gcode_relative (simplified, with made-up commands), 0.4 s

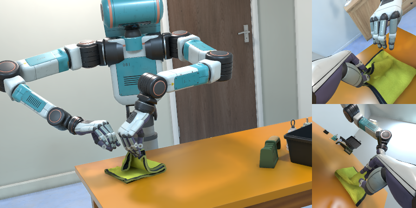R 484 -99 81, 27 51 -82, 38 72 58, 13, tips 15 37 119, 22 67 123, 2 62 123, -13 66 121, -29 68 108. L 583 -18 86, -13 14 -98, -37 91 17, 0, tips 16 -38 123, 22 -53 121, 5 -52 125, -13 -48 119, -27 -50 106. Camera 1951 49 507, -98 1 -20, 3 99 -10

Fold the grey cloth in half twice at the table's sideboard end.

T1 G91 G1 X-0.8 Y-2.0 Z2.4 A0.0 B0.0 C0.0 S42.4
T1 M100 (thumb) 0.3 -3.7 1.0
T1 M100 (index) -1.3 1.4 0.1
T1 M100 (middle) 0.5 0.8 0.2
T1 M100 (ring) 0.0 3.2 -0.2
T1 M100 (little) 0.8 1.6 -0.5
T2 G91 G1 X-14.3 Y22.0 Z29.7
